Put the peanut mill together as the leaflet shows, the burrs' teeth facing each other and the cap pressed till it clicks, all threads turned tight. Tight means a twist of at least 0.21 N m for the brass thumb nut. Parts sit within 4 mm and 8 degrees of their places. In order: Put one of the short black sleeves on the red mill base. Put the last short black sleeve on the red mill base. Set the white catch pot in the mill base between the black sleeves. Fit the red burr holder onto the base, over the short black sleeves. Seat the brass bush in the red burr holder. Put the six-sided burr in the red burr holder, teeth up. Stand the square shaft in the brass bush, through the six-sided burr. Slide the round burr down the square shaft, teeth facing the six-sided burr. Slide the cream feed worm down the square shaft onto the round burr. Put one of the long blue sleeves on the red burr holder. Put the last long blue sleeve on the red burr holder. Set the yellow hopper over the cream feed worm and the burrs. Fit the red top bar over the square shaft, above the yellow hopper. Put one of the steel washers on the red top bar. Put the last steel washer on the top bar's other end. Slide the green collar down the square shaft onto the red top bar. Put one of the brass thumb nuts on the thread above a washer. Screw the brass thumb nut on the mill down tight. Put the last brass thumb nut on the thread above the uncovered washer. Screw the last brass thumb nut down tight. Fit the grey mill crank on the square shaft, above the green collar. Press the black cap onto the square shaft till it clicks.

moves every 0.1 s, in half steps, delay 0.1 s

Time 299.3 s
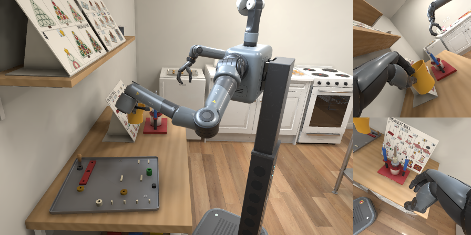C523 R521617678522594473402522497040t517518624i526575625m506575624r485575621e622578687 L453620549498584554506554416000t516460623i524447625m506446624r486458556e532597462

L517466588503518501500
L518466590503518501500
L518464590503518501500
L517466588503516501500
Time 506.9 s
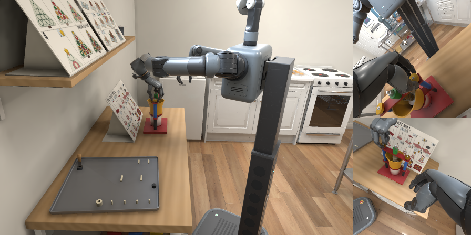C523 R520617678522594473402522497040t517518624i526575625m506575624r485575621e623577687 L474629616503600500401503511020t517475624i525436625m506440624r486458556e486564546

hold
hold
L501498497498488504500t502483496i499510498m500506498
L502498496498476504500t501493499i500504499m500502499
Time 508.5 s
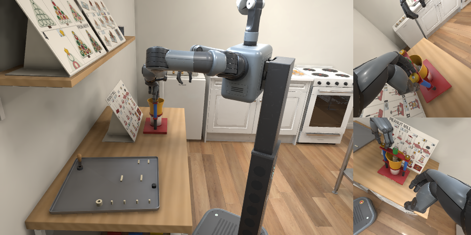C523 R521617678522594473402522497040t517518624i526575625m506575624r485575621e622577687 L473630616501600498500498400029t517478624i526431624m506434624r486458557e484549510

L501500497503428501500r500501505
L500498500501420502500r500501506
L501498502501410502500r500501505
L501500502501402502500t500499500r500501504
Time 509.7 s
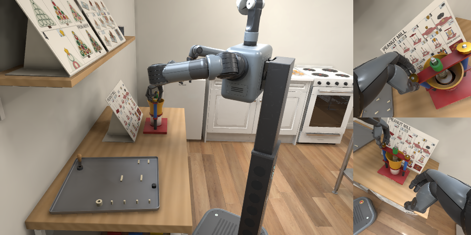C523 R521617679522594473402522497040t517518624i526575625m506575624r485575621e623577687 L473629616501600499600500508029t517477624i526431624m506431624r487460566e484570527

hold
L500498500498504501500t500500501i500504500m500504500r500500501
L498498501499508503500t500501500
L500498500501512502500i500504500m500504500
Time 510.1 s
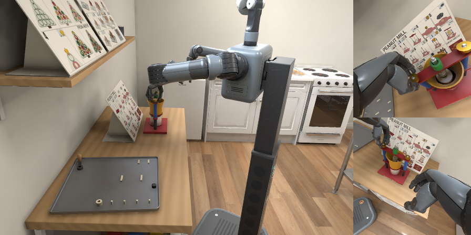C523 R521617678522594473402522497040t517518624i526575625m506575624r485575621e623577687 L473629616500600499600500506027t517477624i525433625m506433624r487460567e484570528

L502500499500518500500i500505500m500504500
L499500498500530500500i500502500m500504500e497484476
L500500500500544500500i500499500m500505500
L503500501499564498500t500496500i500502500m500500499
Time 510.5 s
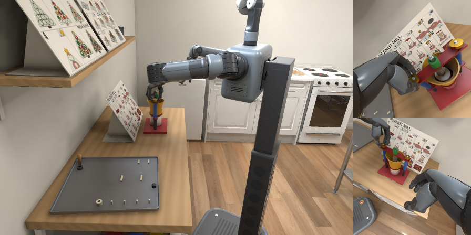C523 R520617678522594473402522497040t517518624i526575625m506575624r485575621e623577687 L472629616499600499599501487025t517478623i525436625m506437624r487460567e483568524

L503500501499582498500t500489498i500506498m500502498r500500498e501474436
L502500499502590499500t501483496i499509497m500505497r500500497
L500500500502592499500t501482495i499510497m500508497
L501500502501594497500r500500497e505462462
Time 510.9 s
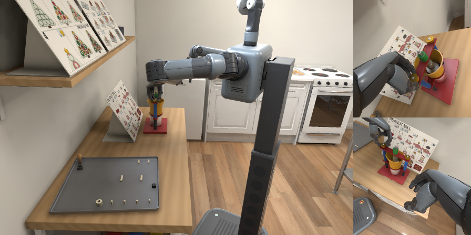C523 R521617678522594473402522497040t517518624i526575625m506575624r485575621e623577687 L473629616499600499573500432021t517475623i525436624m506438624r487460565e483563511

L501498502501592497500t501483496i499511497r500500497
Re500498500 L503498501502578499500r500500497e502446499
L503498501502566499500r500500497
L502500499499562498500
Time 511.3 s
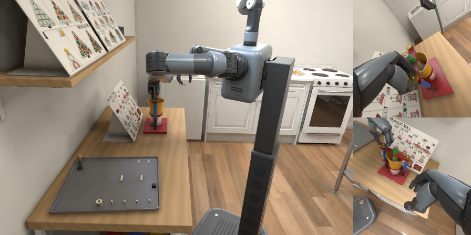C523 R520617678522594473402522497040t517518624i526575625m506575624r485575621e623577687 L473629616499600499518499402020t517474623i525436625m506438624r487460561e484553507

L502500499499562498500r500500497
L502498499500562500500e495532515
L502500499500564500500
L502500499499574498500r500499499
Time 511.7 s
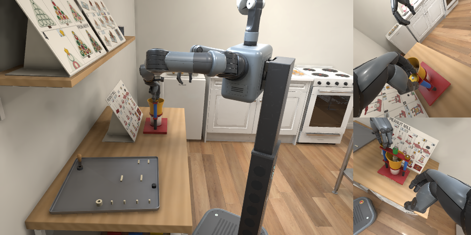C523 R521617678522594473402522497040t517518624i526575625m506575624r485575621e623577687 L473629616500600500471499404020t517475623i525437625m506438624r487460558e483551511

L502498499499586498500
L503498498500594500500
L503500498500594500500r500499499
L503500498500592500500
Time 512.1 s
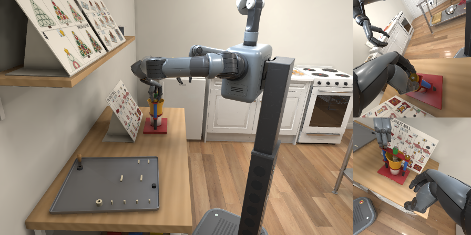C523 R520617678522594473402522497040t517518624i526575625m506575624r485575621e623577687 L473629616500600500419500442020t516474623i525437625m506438624r487459558e482561522

L502498496498590501500e512508596
L502498496498580501500e515492585
L501498497498562501500
L501498497498536501500
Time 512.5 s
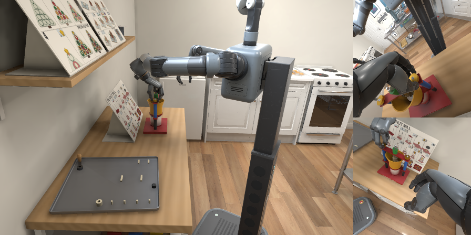C523 R520617679522594473402522497040t517518624i526575625m506575624r485575621e623577687 L474629616501600500400501501020t516475623i525437625m506439624r487458557e485563540

hold
hold
hold
L502498499500500500500
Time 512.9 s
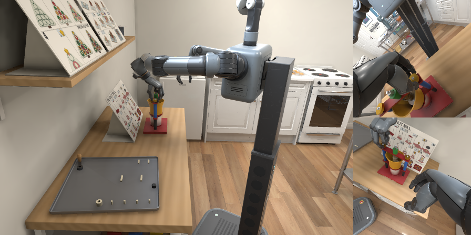C523 R520617678522594473402522497040t517518624i526575625m506575624r485575621e623577687 L474629616502600500401502511020t516475623i525437625m506439624r487458557e486564545

hold
hold
hold
L502498499498490504500t502485496i499508497m500505498r500499500
L502498499498476504500t501493499i500503499m500502499
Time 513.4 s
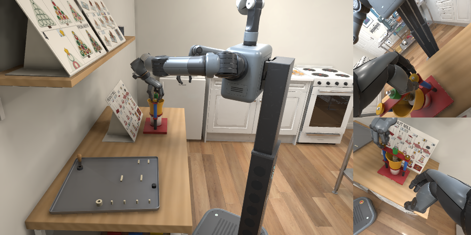C523 R520617678522594473402522497040t517518624i526575625m506575624r485575621e623577687 L474629616502600500401502510020t516475623i525437625m506439624r487458557e486564545

L502498499499458503500t500501500i500499500m500499500r500501500
L502498499499440503500m500499500r500501500
L499500498499420503500t500501500i500498500m500498500e485488418
L499500498501404502500t501501500i500497500m500498500
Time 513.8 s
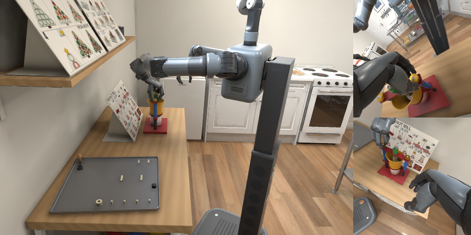C523 R520617678522594473402522497040t517518624i526575625m506575624r485575621e623577687 L474629616501600499402500481024t516478624i525436625m506438624r487458557e484564537

L499500498503398501500t501501500i500497500m500498500e493474401
L497500499503398501500
L498500501501408502500e504458434
L500500500501422502500t500499500i500499500m500498500r500500501e506444456
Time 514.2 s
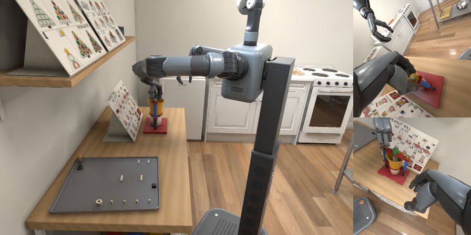C523 R520617678522594473402522497040t517518624i526575625m506575624r485575621e623577687 L473629616500600499441499420028t516478624i525433625m506435624r487458557e482558517

L498500501503428501500i500499500
L498498501503434501500
L502498499503438501500t500499500i500498500m500499500r500500502e505500474
L501500497501440502500t500499500i500499500m500498500r500501505
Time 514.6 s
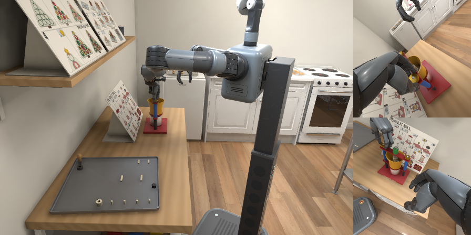C523 R521617678522594473402522497040t517518624i526575625m506575624r485575621e623577687 L473629616500600498493498400029t517478624i525432625m506433624r487458558e484548510

L499502498501432502500i500499500r500501505
L498500501503422501500t500499500r500501505
L499500503503412501500t500499500r500500504
L501500502501404502500r500500503
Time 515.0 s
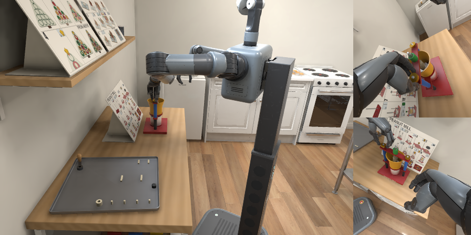C523 R520617678522594473402522497040t517518624i526575625m506575624r485575621e623577687 L473629616500600499544499410029t517477624i526431625m506431624r487460563e484555507

L500500500499398503500r500500502
L499500498499396503500e494530574
L500500500499404503500
L500500500498422501500t501499500
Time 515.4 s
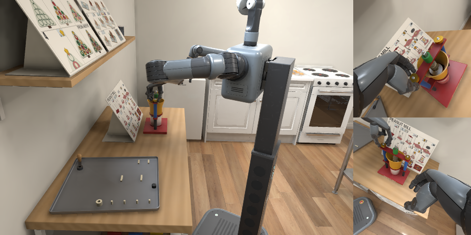C523 R521617678522594473402522497040t517518624i526575625m506575624r485575621e623577687 L473629616500600500594500465029t516477624i526431625m506431624r487460566e483564517

L500500500498444501500t501498500
L499500498498472501500
hold
hold
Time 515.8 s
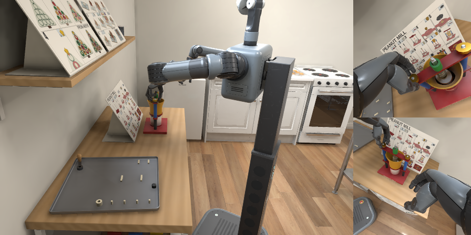C523 R521617679522594473402522497040t517518624i526575625m506575624r485575621e623577687 L473629616499600500600501507030t517477624i526431625m506431624r487460566e484568528

hold
L500502500497504499500i500505500m500503501r500500501
L501502502497508499500m500504501
L500500500500512500500i499505500m500504501
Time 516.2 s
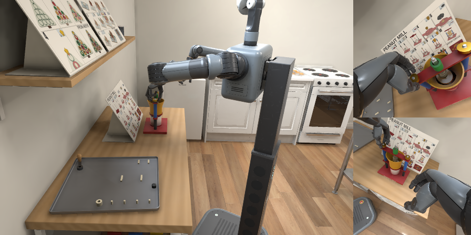C523 R521617678522594473402522497040t517518624i526575625m506575624r485575621e623577687 L473629615500600499600501506029t517477624i525431625m506432624r487460566e484568528

L500500500502518499500t500499500i499506500m500506500e497486483
L499500498500526500500i500501500m500506500
L500500500500534500500m500506500
L500502500499538498500t500497499i500503499m500501499
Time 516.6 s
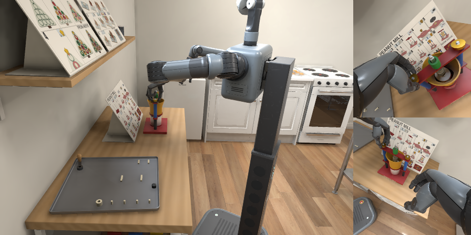C523 R521617678522594473402522497040t517518624i526575625m506575624r485575621e623577687 L472629616499600499600501492024t517477624i525436625m506438625r487460567e483566525

L503500501500538500500t501485496i499510497m500505497r500500498
L503500501502538499500t502475493i499514496m500509495r500500497
L501500502502538499500t502475492i499515495m500510495
L501500502500538500500t502476493r500500497
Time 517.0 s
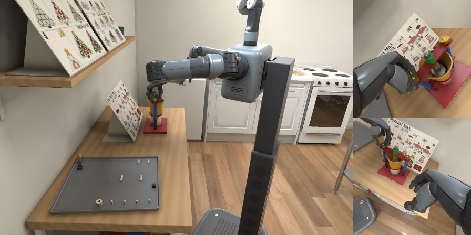C523 R520617678522594473402522497040t517518624i526575625m506575624r485575621e623577687 L473629616500600499593500464020t517475623i525436625m506440624r487460565e483564517

L502500499500538500500r500500497e501482476
L502498499502538499500t503476493i499515495m500510496
L501500502501538497500t503474492i499516495r500500497
L503500501499538498500t504472491i499517495m500512495r500500497
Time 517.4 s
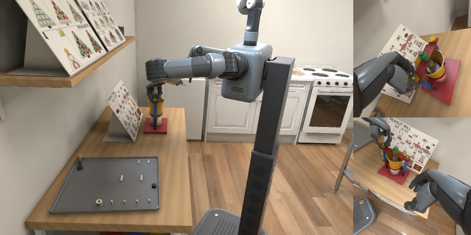C523 R520617678522594473402522497040t517518624i526575625m506575624r485575621e623577687 L473629616499600499579500438020t516474623i525436625m506440624r487460562e483561511

L502498499500538500500t504471490i499517494
L503500501500536500500m500512494r500499497
L503500501500538500500t504471490i498518493m500513494
L502500499502538499500t504470489
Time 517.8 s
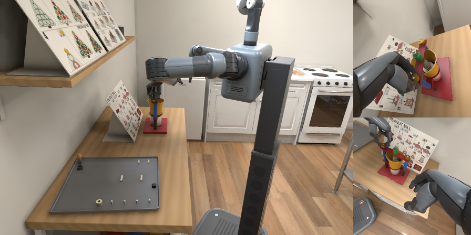C523 R520617678522594473402522497040t517518624i526575625m506575624r485575621e623577687 L473629616500600499558499418019t516474624i525437625m506440624r487459559e484559508

L502500499501538497500
L502500499499538498500t505468488i498519493m500514493r500499499
L503500501500538500500e500470507
L503500501500536500500r500499499
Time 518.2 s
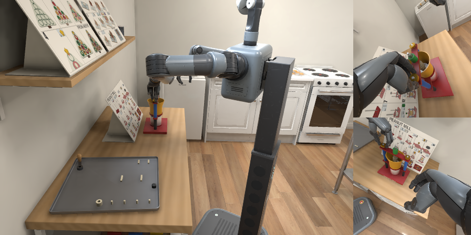C523 R520617678522594473402522497040t517518624i526575625m506575624r485575621e623577687 L473630616500600499531499405019t516474623i525436625m506440624r487458557e484555506

L502500499500536500500
L503500498498538501500
L503500498498538501500
L503500498499538498500
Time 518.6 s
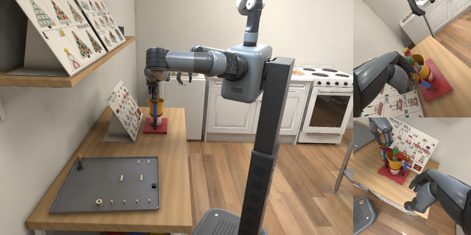C523 R520617678522594473402522497040t517518624i526575625m506575624r485575621e623577687 L473630616500600500503500400019t517474623i525436625m506440624r486458556e484549509

L503500498499540498500
L503500498500540500500
L503500498500538500500
L503500498500538500500
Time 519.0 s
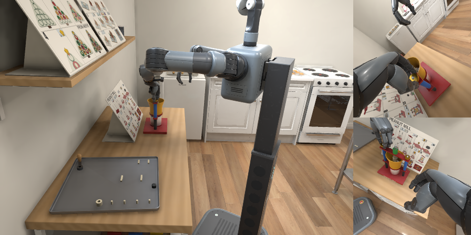C523 R520617678522594473402522497040t517518624i526575625m506575624r485575621e623577687 L473630616500600500474500403019t517474623i525436625m506440624r486458556e483551511

L503500498500540500500
L503500498499538498500
L503500498497538499500e497514530
L503500498498538501500
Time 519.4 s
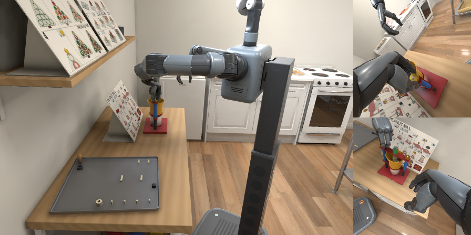C523 R520617678522594473402522497040t517518624i526575625m506575624r485575621e623577687 L473630616501600500448500415019t517474624i525436625m506440624r486458556e483557515

L503500498500538500500
L502500496500540500500m500513494
L502500496500538500500
L502500496498538501500
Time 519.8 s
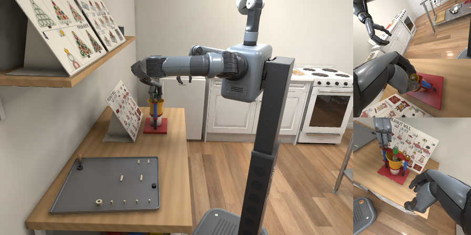C523 R520617678522594473402522497040t517518624i526575625m506575624r485575621e623577687 L473629616501600500425501434019t517474624i525436625m506440624r486458556e482560522

L502500496498538501500e502502541
L502500496498538501500
L504500495498540501500
L502500496500538500500
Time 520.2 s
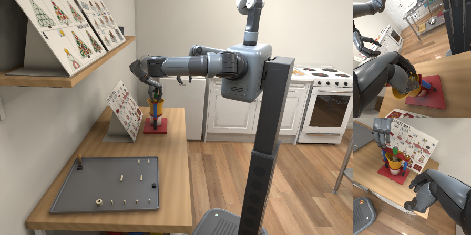C523 R520617679522594473402522497040t517518624i526575625m506575624r485575621e623577687 L474629616501600499409501458019t518474624i525437625m506441624r486458556e483561530

L501500494500536500500
L503498493498528501500
L501498494498518501500
L501500494499514503500
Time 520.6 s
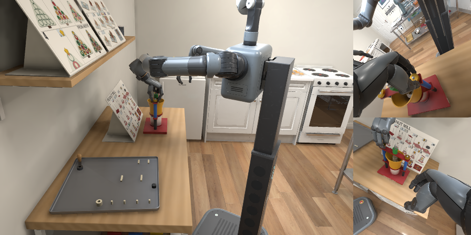C523 R520617679522594473402522497040t517518624i526575625m506575624r485575621e623577687 L474629616502600500402502482019t519474624i525437625m506441624r486458556e484563538

L501500494499514503500t500468488m500511495
L501498494498514501500
L501498494498514501500
L501500494498514501500
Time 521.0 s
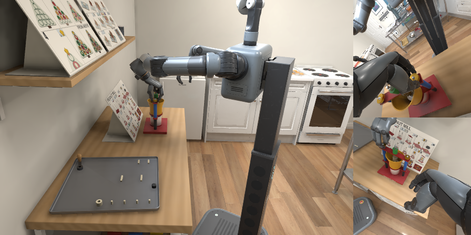C523 R520617679522594473402522497040t517518624i526575625m506575624r485575621e623577687 L474629616501600499400501493019t520474624i525437625m506441624r486458556e485563541

L501500494498512501500
L502498496500496500500t499468488
hold
hold
